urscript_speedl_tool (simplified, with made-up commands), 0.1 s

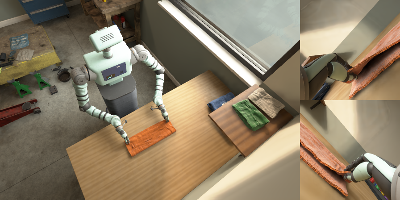R -145 1307 326, 32 77 -55, 39 -63 -67, 0, tips 11 31 105, 19 43 106, 1 42 107. L 182 1308 510, 32 77 -55, -39 64 67, 0, tips 13 -29 106, 17 -43 106, 7 -41 106. Base. Camera 1342, 2 88 48, 100 -3 0

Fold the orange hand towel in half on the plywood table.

right: speedl(in_tool([0.007, -0.026, 0.002, -0.09, 0.00, 0.00]), a=5)
right: rq_move(253)
right: set_thumb([0.000, 0.000, 0.000])
right: set_index([0.000, 0.000, 0.000])
right: set_middle([0.000, 0.000, 0.000])
left: speedl(in_tool([-0.007, 0.029, 0.003, 0.10, 0.00, 0.00]), a=5)
left: rq_move(255)
left: set_thumb([0.000, 0.000, 0.000])
left: set_index([0.000, 0.000, 0.000])
left: set_middle([0.000, 0.000, 0.000])
set_base([0.000, 0.000, 0.00])
